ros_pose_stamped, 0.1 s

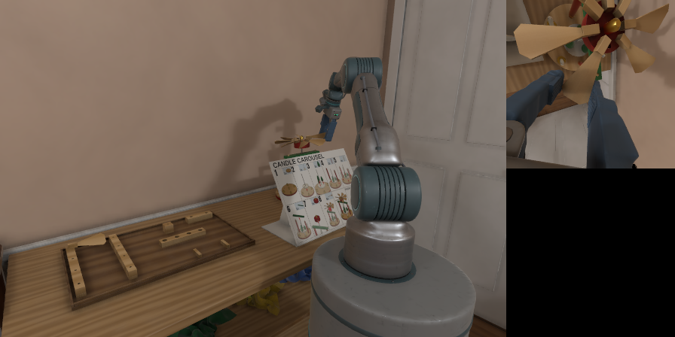R 665 -414 307, 34 -1 -94, 89 -31 33, 44. Base. Camera -369 580 507, 83 -49 -25, -51 -86 0
pose: {position: {x: 0.6648, y: -0.4144, z: 0.3072}, orientation: {x: 0.796, y: 0.579, z: 0.137, w: 0.109}}
gripper: {position: 0.0442}
base: {forward: 0.0000, left: 0.0000, turn_left: 0.000}

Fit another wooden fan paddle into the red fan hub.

pose: {position: {x: 0.6644, y: -0.4147, z: 0.3006}, orientation: {x: 0.796, y: 0.579, z: 0.137, w: 0.109}}
gripper: {position: 0.0349}
